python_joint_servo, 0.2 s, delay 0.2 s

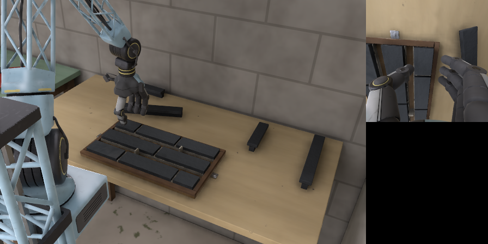R joints -30 28 -30 121 26 34 -13, 612 48 75, 4 1 -100, 99 -9 4, 63, tips 0 -44 176, 30 42 178, 0 42 178, -30 43 178. Torso joints 438. Base. Camera -466 -561 836, 79 29 -54, 36 -93 2
arm.servo_j([-0.518, 0.491, -0.521, 2.119, 0.449, 0.591, -0.225])
arm.gripper.move(0.063)
arm.move_thumb(0.000, -0.044, 0.176)
arm.move_index(0.030, 0.042, 0.178)
arm.move_middle(0.000, 0.042, 0.178)
arm.move_ring(-0.030, 0.043, 0.178)
torso.move(0.438)
base.move(0.000, 0.000, 0.000)

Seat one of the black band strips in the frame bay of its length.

arm.servo_j([-0.526, 0.572, -0.544, 1.909, 0.450, 0.712, -0.172])
arm.move_index(0.030, 0.043, 0.178)
arm.move_ring(-0.030, 0.042, 0.178)
